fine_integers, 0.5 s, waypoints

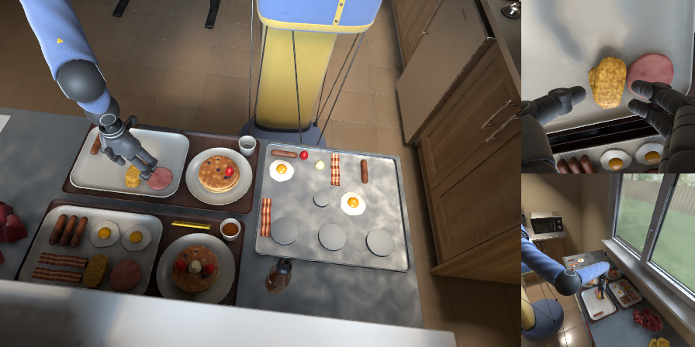R 594 -560 56, 0 1 -100, 39 92 1, 61, tips 0 -42 168, 15 41 169, -15 41 169. Base. Camera 1116 -227 938, -51 6 -86, -1 100 7
59381,-55950,5614,-6191,-30757,-216,6061,0,-4232,16785,1517,4059,16867,-1517,4098,16947,0,0,0

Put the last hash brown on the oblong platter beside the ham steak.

58963,-55691,3523,-7597,-30528,-208,5072,0,-3582,16235,1517,3260,16167,-1517,3348,16197,3,2,3
